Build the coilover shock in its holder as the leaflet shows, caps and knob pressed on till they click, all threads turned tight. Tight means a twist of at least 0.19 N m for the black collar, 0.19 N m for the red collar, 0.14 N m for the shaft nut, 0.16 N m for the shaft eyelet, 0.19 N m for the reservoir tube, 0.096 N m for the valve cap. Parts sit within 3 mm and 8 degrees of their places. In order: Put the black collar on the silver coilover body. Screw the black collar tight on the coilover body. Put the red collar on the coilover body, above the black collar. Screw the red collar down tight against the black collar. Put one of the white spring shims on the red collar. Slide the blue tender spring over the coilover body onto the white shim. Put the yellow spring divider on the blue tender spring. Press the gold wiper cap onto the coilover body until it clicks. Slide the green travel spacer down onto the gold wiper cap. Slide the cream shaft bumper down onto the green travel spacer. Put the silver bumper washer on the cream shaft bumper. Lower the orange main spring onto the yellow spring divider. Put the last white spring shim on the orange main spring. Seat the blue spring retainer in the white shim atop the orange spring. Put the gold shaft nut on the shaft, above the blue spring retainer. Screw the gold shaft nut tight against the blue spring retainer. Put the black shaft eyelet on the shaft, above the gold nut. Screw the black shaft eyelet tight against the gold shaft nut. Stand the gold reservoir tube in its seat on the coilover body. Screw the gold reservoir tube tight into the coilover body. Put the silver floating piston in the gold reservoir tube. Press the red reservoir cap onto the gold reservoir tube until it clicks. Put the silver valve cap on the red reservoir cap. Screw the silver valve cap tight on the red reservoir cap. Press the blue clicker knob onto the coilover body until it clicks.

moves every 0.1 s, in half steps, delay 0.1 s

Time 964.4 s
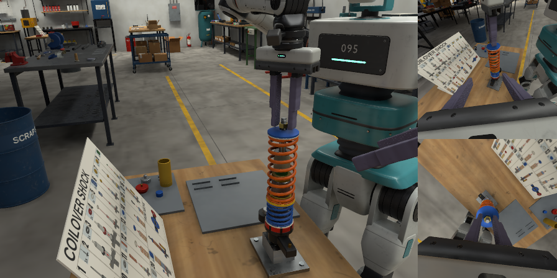C522 R538566430500600500411500545030e517498502 L566563382445557561575500567088e670545369

R500500500502386499500
R500500500502386499500
R500500500500386500500
R500500500499386498500
R500500500500386500500e494516497
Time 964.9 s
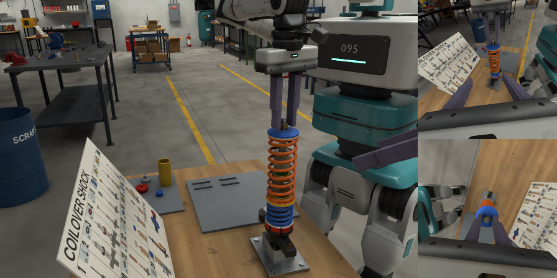C522 R538566430500600500419500442030e515504501 L566563382445557561575500567088e670545369

R500500500500386500500
R500500500500384500500
R500500500502384499500
R500500500500386500500
R502500499500386500500
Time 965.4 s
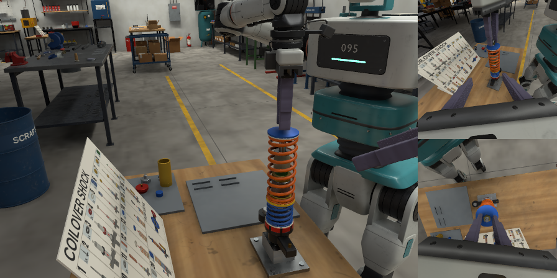C522 R538566430500600500514500401030e513509499 L566563382445557561575500567088e670545369

R500500500500386500500
R500500500500386500500e500508496
R498502501500386500500
R500500500500394500470
R500500500501434502500
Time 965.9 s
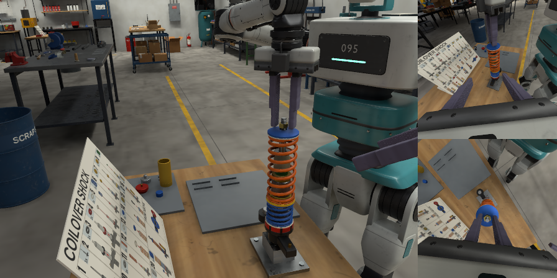C522 R538566430500600500595500470030e512513499 L566563382445557561575500567088e670545369

R500500500501476502500
hold
hold
hold
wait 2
R500500500500550500500
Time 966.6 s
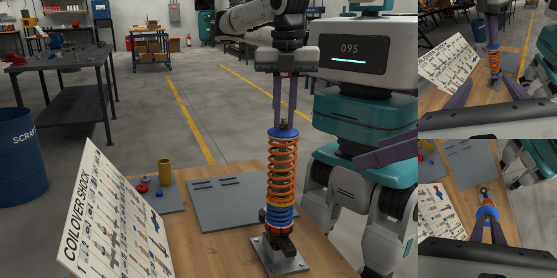C522 R538566430500600500597500475018e513513498 L566563382445557561575500567088e670545369

R500500500500598500500
R500500500500614500500
R500500500500614500500
R502500499500614500500e504480507
R502500499498614501500
